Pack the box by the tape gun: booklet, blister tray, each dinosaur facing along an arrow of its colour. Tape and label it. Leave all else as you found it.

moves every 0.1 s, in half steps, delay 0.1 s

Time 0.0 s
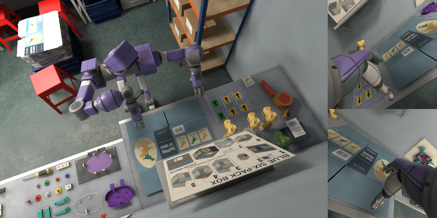C569 R440785338500600500526500404096t515488623i521606624m504606625r487607622e361740339 L528769382500600500474500597096t515512623i521394624m504394625r487393622e527774456

hold
R500496500 L500496500
R500486500e500494500 L500486500e500490500
R499474502e500486500 L499474502e500478500
R499464502e501476503 L499464502e499466502
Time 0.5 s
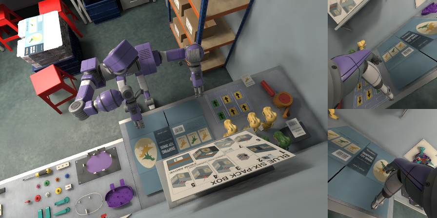C569 R440783338500600500526500404096t515488623i521606624m504606625r487607622e361739339 L528766382500600500474500597096t515512623i521394624m504394625r487393622e527773456

R500456500e499466504 L500456500e499456502
R500446500498500499500e500458507 L500446500498500499500e501446503
R500444500e500456507 L500444500e501444503
R500446500e500458507 L500448500e501446503
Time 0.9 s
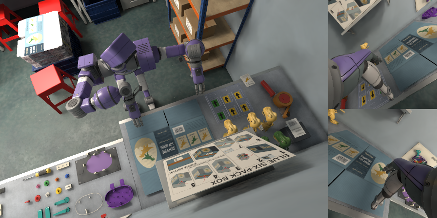C569 R440772339500600499526499404096t515488623i521606624m504606625r487607622e361732340 L528756382500600499474501597096t515512623i521394624m504394625r487393622e527763456

R500458500e500462507 L500458500e499454504
R500464500e499468504 L500464500e501462503
R500466500e499468504 L500464500e499464502
R500462500e499464504 L500462500e498460503
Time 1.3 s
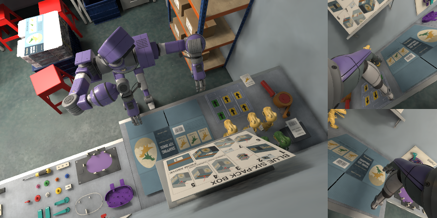C569 R440762339500600499526499404096t515488623i521606624m504606625r487607622e360723342 L528746382500600499474501597096t515512623i521394624m504394625r487393622e527753457

R500456500e498460506 L500456500e499454504
R500458500e498460506 L500458500e499456504
R500460500e498460506 L500460500e499456504
R500460500e498460506 L500460500e498456506
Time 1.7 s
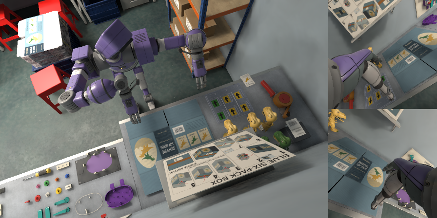C569 R440753339500600499526499404096t515488623i521606624m504606625r487607622e360715343 L528737382500600499474501597096t515512623i521394624m504394625r487393622e527743457

R500456500e500458507 L500456500e498452506
R500456500e500458507 L500456500e498450506
R501460498e497460508 L500460500e498454506
R501472498e498468506 L501472498e499464504
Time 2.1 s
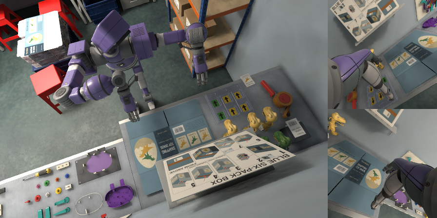C569 R440743339500600499526499404096t515488623i521606624m504606625r487607622e360706344 L528727382500600499474501597096t515512623i521394624m504394625r487393622e526732459

R500486500502500501500e498478503 L501484498502500501500e498476503
Re500494500 L501494498
R499502497
hold
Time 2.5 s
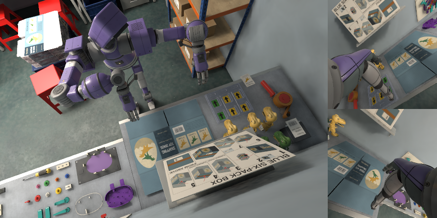C569 R440741339500600500526500404096t515488623i521606624m504606625r487607622e360701345 L528725382500600500474500597096t515512623i521394624m504394625r487393622e526727459

R500494500
hold
B500500501
B498502508
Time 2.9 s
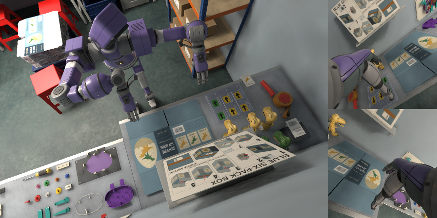C569 R440741338500600500526500404096t515488623i521606624m504606625r487607622e359702345 L528725382500600500474500596096t515512623i521394624m504394625r487393622e526727459

B494506522
B489511538
B485514551
B482516560
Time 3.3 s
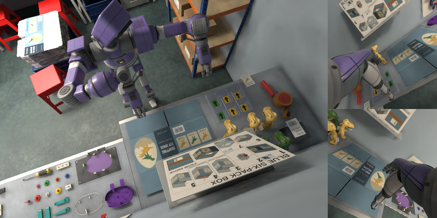C569 R451741346500600500534500406096t515488623i521606624m504606625r487607622e368702346 L536725396500600500466500594096t515512623i521394624m504394625r487393622e527727470

B480518567
B479519570
B479518568
B481517564
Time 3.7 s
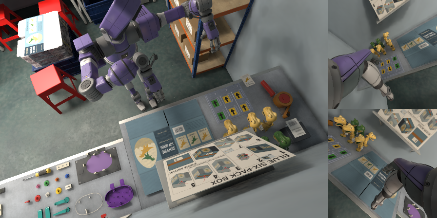C569 R475741370500600500553500415096t515488623i521606624m504606625r487607622e393702352 L548725436500600500448500585096t515512623i521394624m504394625r487393622e524727505

B484514556
B488511544
B492508528
B496504513
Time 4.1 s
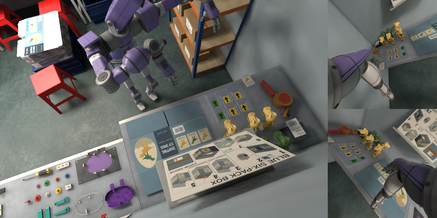C569 R490741391500600500565500424096t515488623i521606624m504606625r487607622e414702361 L552725468500600499435500576096t515512623i521394624m504394625r487393622e517727535

R499500497
hold
hold
hold
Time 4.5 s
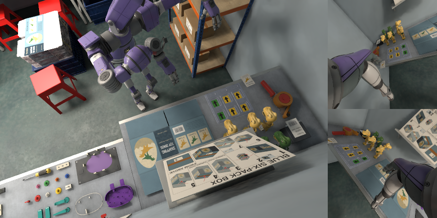C569 R491741392500600500566500425096t515488623i521606624m504606625r487607622e416701363 L552725470500600500434500575096t515512623i521394624m504394625r487393622e515727539

hold
Rt502501500i500501499
Rt527518502i501506497m500506499r500502499
Rt554548492i503523488m500519496r499511496
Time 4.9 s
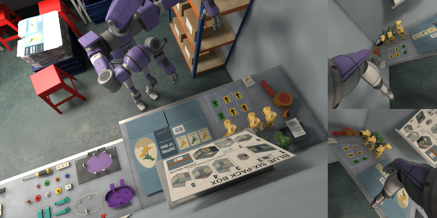C569 R491741392500600500566500425096t517489623i521606624m504606625r487607622e416701363 L552725470500600500434500575096t515512623i521394624m504394625r487393622e515727539

Rt557576473i504530481m500534487r497525488
Rt525589455i504527480m500534484r496528483
Rt489572459m501526482r497520487
Rr498510492
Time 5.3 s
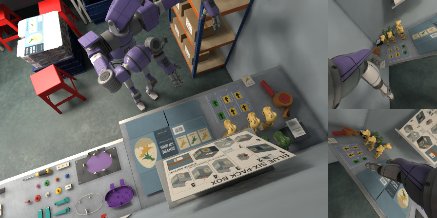C569 R491741392500600500566500425050t579576591i525638604m504644611r484634608e416701363 L552725470500600500434500575096t515512623i521394624m504394625r487393622e515727539

Rt483517491m500506493r499508492
Rt491505498i500501498r499506493
Rt496502499
R501502503503500499500i501502497
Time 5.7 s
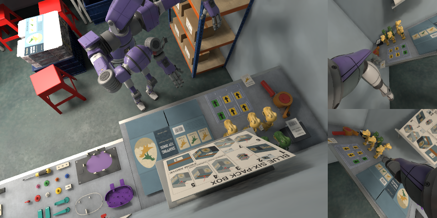C569 R491741392500600500566500425029t556603575i526641600m504653602r483644598e416701363 L552725470500600500434500575096t515512623i521394624m504394625r487393622e515727539

R501508510510502499500i501503497
R501512520520502499500
R502514530530504498500
R502516540540506498500i500500499
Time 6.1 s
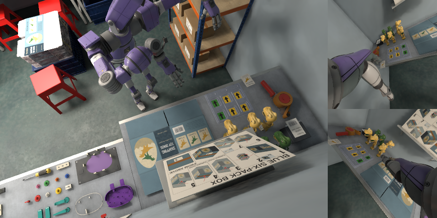C569 R491743396501599511565508425030t556604575i527644597m504653602r482645597e416704362 L552725470500600500434500575096t515512623i521394624m504394625r487393622e515727539

R502516547548508496500i500499500e493532488
R502512554557510497500
R502504562566512498500
R501494563575516499500
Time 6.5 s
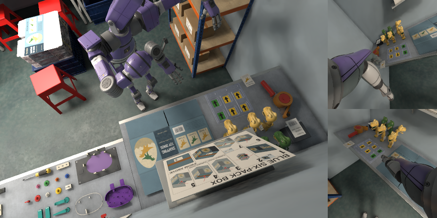C569 R492745409504588548561536429029t556604575i527643597m504653602r482645597e415711360 L552725470500600500434500575096t515512623i521394624m504394625r487393622e515727539

R501482563584522503500
R500466558591526508500e481566489
R502448544600528512500e475570491
R504432527607530516500
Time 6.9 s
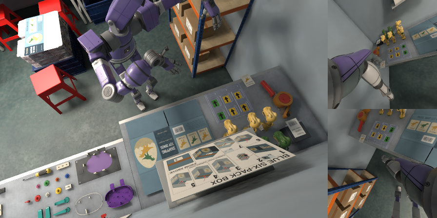C569 R492738424515542590548576456029t556604575i527643597m504653602r482645597e412725357 L552725470500600500434500575096t515512623i521394624m504394625r487393622e515727539

R506420499614534523500
R508412467618534528500
R508412431625534533500
R505422395628532535500
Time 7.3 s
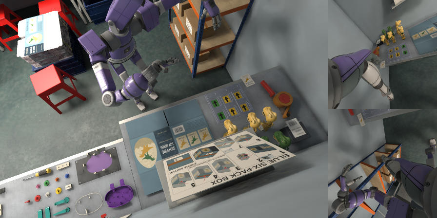C569 R495717421539464585528592526029t556604575i527643597m504653602r482645597e405743357 L552725470500600500434500575096t515512623i521394624m504394625r487393622e515727539

R502442357636530538500
R496468319644526541500
R482502296645522539500
R467540283645518534500
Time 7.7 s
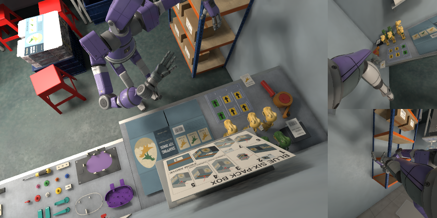C569 R496705384569428510520533592029t556604575i527643597m504653602r482645597e393761361 L552725470500600500434500575096t515512623i521394624m504394625r487393622e515727539

R451580275650516531500
R431614283652514525500
R416640302655510517500
R412644336654502507500
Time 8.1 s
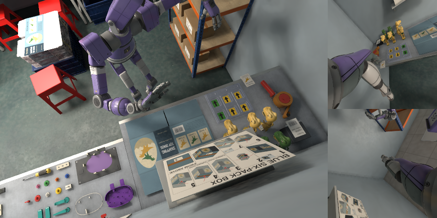C569 R483726333579479442533435568029t556604575i527643597m504653602r482645597e375775369 L552725470500600500434500575096t515512623i521394624m504394625r487393622e515727539

R421626380649496493500
R433608412646492482500
R447588438639490472500
R453578454635492467500
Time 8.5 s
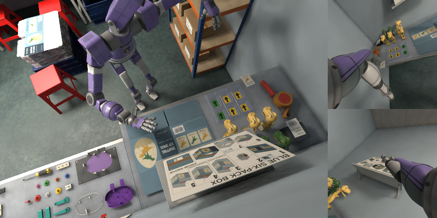C569 R467755309583536458526407472029t556604575i527643597m504653602r482645597e362778375 L552725470500600500434500575096t515512623i521394624m504394625r487393622e515727539

R453572469632494468500
R448566477625498468500
R437560482614504470500
R425554486604508473500e462496518
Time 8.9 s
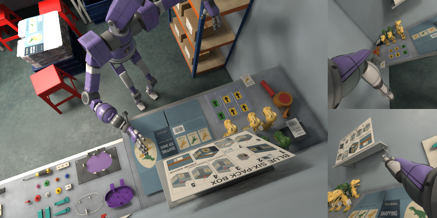C569 R456770304594534499510468406029t556604575i527643597m504653602r482645597e354776376 L552725470500600500434500575096t515512623i521394624m504394625r487393622e515727539

R413546490594508478500e453490519
R405536494583508483500e447480518
R405524499574508487500
R415510505564506487500
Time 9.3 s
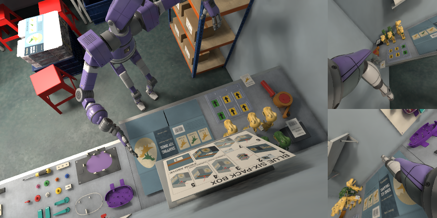C569 R437779303598515510504536407029t556604575i527643597m504653602r482645597e344774380 L552725470500600500434500575096t515512623i521394624m504394625r487393622e515727539

R427500512557504487500
R435490514552502487500e457468510
R446482517545500487500e462468506
R456478516539498488500e471472504
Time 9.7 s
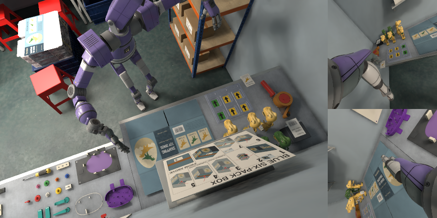C569 R421777306599500510507571430029t556604575i527643597m504653602r482645597e334767383 L552725470500600500434500575096t515512623i521394624m504394625r487393622e515727539

R463476516536498490500e476474503
R471476514529498493500e482478502
R477478513524496492500e484480502
R483482511519496493500e487484501
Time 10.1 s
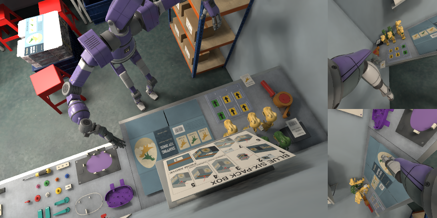C569 R413772309599490510514586450029t556604575i527643597m504653602r482645597e328762384 L552725470500600500434500575096t515512623i521394624m504394625r487393622e515727539

R489484509513498494500e490488501
R493490507508498496500
R496494502504498498500
R500498500
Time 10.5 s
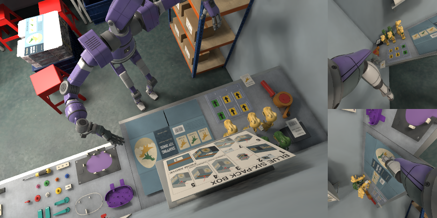C569 R411769311598485511518589458029t556604575i527643597m504653602r482645597e326759384 L552725470500600500434500575096t515512623i521394624m504394625r487393622e515727539

hold
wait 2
Lt509495502i500496498m500499500
Lt540471500i501488494m500489498r500496499
Lt558440485i504472483m500473493r498485494
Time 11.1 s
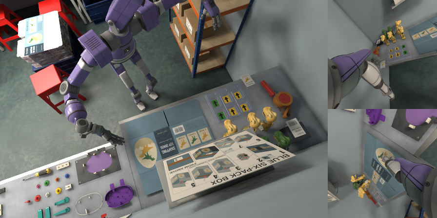C569 R411769311598485511518589459029t556604575i527643597m504653602r482645597e326759384 L552725470500600500434500575096t521510624i521394624m504393625r487393622e515727539

Lt548416465i505465474m500465486r497477489
Lt506413453i505471476m500470483r496474484
Lt482440464i502486486m501484488
Li501495494m501490491r498490492
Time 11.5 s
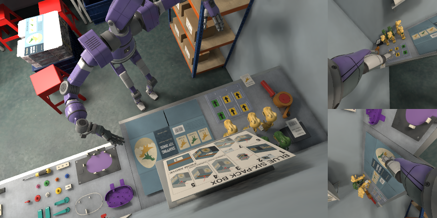C569 R411769311598485511518589459029t556604575i527643597m504653602r482645597e326759384 L552725470500600500434500575043t574415586i526359601m504355610r484366608e515727539

Lm500494494r499491491
Lt495496498i501497497
L501502498m500498498
L503512495
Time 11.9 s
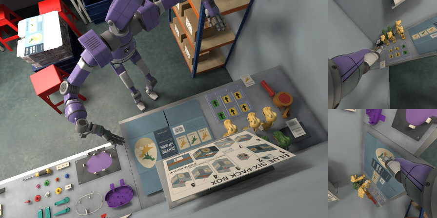C569 R411769311598485511518589459029t556604575i527643597m504653602r482645597e326759384 L552725470500600500434500575029t557397574i527359600m504347603r483356598e515727539

L507526490502498501500i500499498
L511542483504496501500t501500500
L514558476504496501500e505524489
L513574466504496501500i500499499e505536489
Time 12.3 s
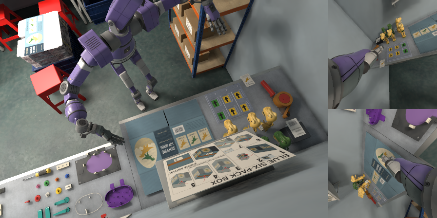C569 R411769311598485511518589459029t556604575i527643597m504653602r482645597e326759384 L554732467500600502433498574028t557396574i527359600m504346602r482355597e516729538

L509588458504496501500t499500500i500499499e506540484
L503600452506498499500i500499498e505546482
L495604446505502496500t499500500i500498497e503546481
L482614437504506498500e502550479
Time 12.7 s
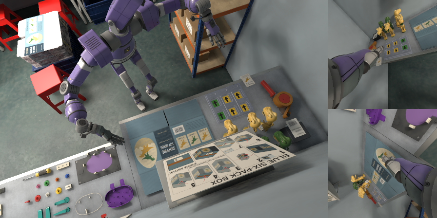C569 R411769311598485511518589459029t556604575i527643597m504653602r482645597e326759384 L555752458500600506431495572029t556396574i527359600m504347602r482355597e517737535

L466616432502510497500e499554476
L451616426499516497500e498554474
L433612420497520498500e497554472
L417604418495522497500e497552469
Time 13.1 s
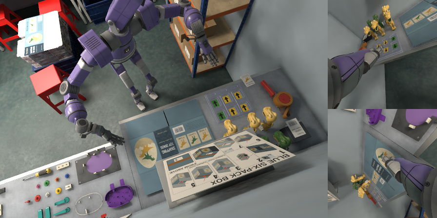C569 R411769311598485511518589459029t556604575i527643597m504653602r482645597e326759384 L547778442502600508438495579030t556396574i527357597m504347602r482355597e517748530

L399598418492526497500e493552467
L385584423488530499500e489548469
L376570429484530502500e489544469
L369560437483532503500e489540469
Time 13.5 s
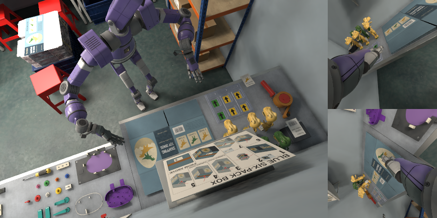C569 R411769311598485511518589459029t556604575i527643597m504653602r482645597e326759384 L524797425505600500455502590030t556396574i527357597m504347602r482355597e516759522

L370546447485532504500e491534470
L376530458484528506500e490530472
L382522467486526507500e491526474
L399514478488524507500e492520480
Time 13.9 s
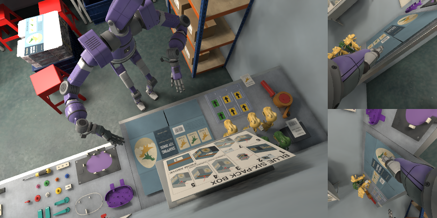C569 R411769311598485511518589459029t556604575i527643597m504653602r482645597e326759384 L496806413500599488476512596030t556396574i527357597m505347602r483355597e513768515

L415508484488520507500e492516483
L436504491491514506500e495512489
L456502494494510506500e498508492
L478502497496506502500
